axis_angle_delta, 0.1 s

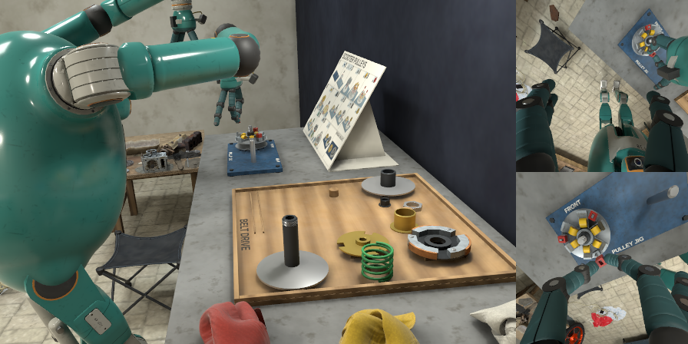R 536 3 118, 3 2 -100, -89 -46 -4, 54, tips 0 -13 146, 12 11 146, -12 103 128. L 488 149 284, 0 0 -100, 0 -100 0, 126, tips 0 75 145, 12 -74 147, -12 -74 147. Base. Camera -317 -1100 441, 60 72 -34, 75 -66 -7

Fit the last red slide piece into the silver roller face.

right position: 0.5 1.4 -1.6; rotation: 0.47 -0.88 0.00 0.4; gripper: 5.2; thumb: 0.0 0.1 0.0; index: 0.0 -0.1 -0.1; middle: 0.0 0.0 0.0
left position: 0.0 0.0 0.0
base: 0.0 0.0 0.0
